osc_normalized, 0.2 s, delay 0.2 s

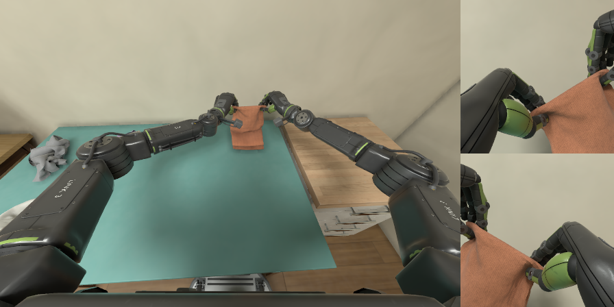R 733 -145 993, 62 43 -65, 62 23 75, 4, tips 16 34 125, 20 53 126, 3 52 127, -12 47 122, -27 49 109. L 726 -21 992, 67 -36 -65, -65 15 -75, 2, tips 17 -35 124, 22 -52 126, 4 -51 126, -13 -47 122, -28 -49 109. Base. Head 0 48. Camera 104 -1 1369, 67 0 -74, 0 -100 0

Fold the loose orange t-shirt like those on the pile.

[-0.063, -0.007, -0.065, 0.004, -0.022, -0.001, 1.00, 0.000, 0.000, 0.000, 0.000, 0.000, 0.000, 0.000, 0.000, 0.000, 0.000, 0.000, 0.000, 0.000, 0.000, 0.000, -0.066, -0.006, -0.067, -0.003, -0.010, -0.006, 1.00, 0.000, 0.000, 0.000, 0.000, 0.000, 0.000, 0.000, 0.000, 0.000, 0.000, 0.000, 0.000, 0.000, 0.000, 0.000, 0.000, 0.000, 0.000, 0.000, 0.000]
